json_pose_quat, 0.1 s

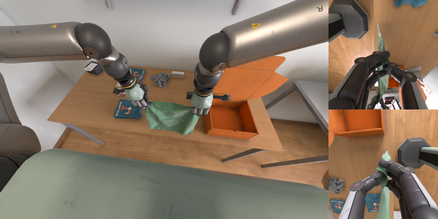R 419 -115 1155, 10 -15 -98, -100 0 -10, 0, tips 0 -4 144, 23 -1 145, 0 10 150, -23 -1 145. L 423 139 1156, 10 -24 -96, 99 0 10, 0, tips 0 7 146, 23 5 144, 0 -8 149, -23 5 144. Base. Head 7 57. Camera 125 10 1591, 53 7 -84, 13 -99 0
{"right": {"position": [0.419, -0.115, 1.155], "rotation": [0.018, 0.703, -0.706, 0.087], "gripper": 0.000, "thumb": [0.000, -0.004, 0.144], "index": [0.023, -0.001, 0.145], "middle": [0.000, 0.010, 0.150], "ring": [-0.023, -0.001, 0.145]}, "left": {"position": [0.423, 0.139, 1.156], "rotation": [0.124, 0.704, 0.698, -0.050], "gripper": 0.000, "thumb": [0.000, 0.007, 0.146], "index": [0.023, 0.005, 0.144], "middle": [0.000, -0.008, 0.149], "ring": [-0.023, 0.005, 0.144]}, "base": [0.000, 0.000, 0.000], "head": [0.129, 0.999]}

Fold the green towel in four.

{"right": {"position": [0.419, -0.115, 1.145], "rotation": [0.017, 0.702, -0.706, 0.088], "thumb": [0.000, 0.003, 0.140], "index": [0.023, -0.001, 0.144], "middle": [0.000, -0.002, 0.144], "ring": [-0.023, -0.001, 0.144]}, "left": {"position": [0.423, 0.139, 1.146], "rotation": [0.125, 0.704, 0.697, -0.050], "thumb": [0.000, -0.004, 0.140], "index": [0.023, 0.004, 0.144], "middle": [0.000, 0.005, 0.144]}, "head": [0.130, 0.998]}
